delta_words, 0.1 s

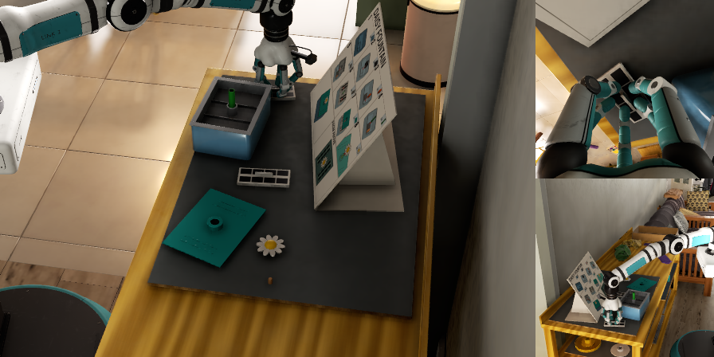R 21 1306 1803, 1 100 0, -100 1 -7, 31, tips 0 -24 146, 22 -7 146, 14 19 146, -14 19 146, -23 -7 146. Base. Camera 1338, 0 67 75, 100 0 0

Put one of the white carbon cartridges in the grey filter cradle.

R left 1 down 2 near 1 tipaway 0 close 2t500503500i498501500m499499501r501499501l503501500 B500500500
